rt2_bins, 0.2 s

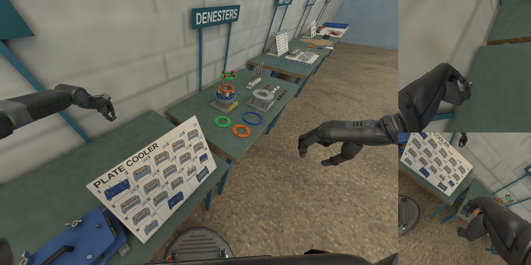R 264 -332 314, -1 0 -100, 70 72 0, 35, tips 14 21 124, 23 72 126, 6 72 125, -10 40 66, -21 39 60. L 639 432 173, 0 0 -100, -100 -4 0, 6, tips 15 -31 124, 16 -60 126, 6 -44 66, -10 -42 59, -21 -41 54. Base. Head -3 46. Camera 75 -3 625, 69 -3 -72, -5 -100 0

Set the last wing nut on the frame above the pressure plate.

0 127 128 128 128 128 128 160 128 128 128 128 128 128 128 128 128 128 128 128 128 128 128 127 128 128 128 128 128 255 128 128 128 128 128 128 128 128 128 128 128 128 128 128 128 89 130 142 128 128
